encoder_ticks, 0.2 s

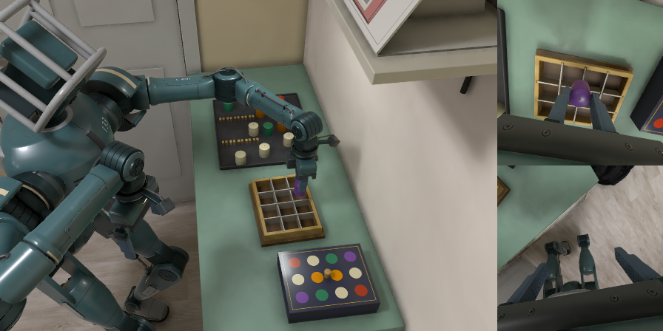R joints 126 45 -91 121 -56 97 -102, 319 -150 1093, 0 0 -100, 0 -100 0, 110. L joints 88 32 -81 66 85 -97 59, 582 226 933, -1 1 -100, 42 -91 -1, 33. Torso joints 342. Base. Camera 712 -618 1865, -22 66 -71, 95 30 -1
3477,2563,1009,3424,1410,3156,884,110,3044,2407,1129,2799,3010,945,2716,33,342,0,0,2048

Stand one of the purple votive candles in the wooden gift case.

3477,2564,1010,3425,1411,3156,884,110,3049,2282,1131,2652,2995,957,2676,27,342,0,0,2048
